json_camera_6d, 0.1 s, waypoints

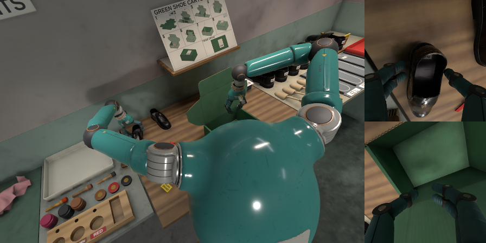R 281 -66 963, 13 63 76, -97 25 -5, 24, tips 0 -21 145, 12 20 147, -12 20 146. L -287 64 1116, 38 62 69, 90 -42 -12, 71, tips 0 44 146, 12 -44 147, -12 -43 147. Base. Camera 824, -14 -70 -70
{"right": {"position": [0.281, -0.066, 0.963], "rotation": [0.221, 0.734, -0.643, -0.967, 0.249, -0.048], "gripper": 0.024, "thumb": [0.000, -0.021, 0.145], "index": [0.012, 0.020, 0.147], "middle": [-0.012, 0.020, 0.146]}, "left": {"position": [-0.287, 0.064, 1.116], "rotation": [-0.213, -0.662, 0.718, 0.901, -0.417, -0.118], "gripper": 0.071, "thumb": [0.000, 0.044, 0.146], "index": [0.012, -0.044, 0.147], "middle": [-0.012, -0.043, 0.147]}, "base": [0.000, 0.000, 0.000]}

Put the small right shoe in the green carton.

{"right": {"position": [0.281, -0.066, 0.963], "rotation": [0.223, 0.727, -0.650, -0.967, 0.247, -0.055], "gripper": 0.024, "thumb": [0.000, -0.022, 0.145], "index": [0.012, 0.020, 0.146], "middle": [-0.012, 0.020, 0.146]}, "left": {"position": [-0.286, 0.067, 1.118], "rotation": [-0.213, -0.663, 0.717, 0.901, -0.417, -0.117], "gripper": 0.071, "thumb": [0.000, 0.045, 0.146], "index": [0.012, -0.044, 0.147], "middle": [-0.012, -0.043, 0.147]}, "base": [0.000, 0.000, 0.000]}
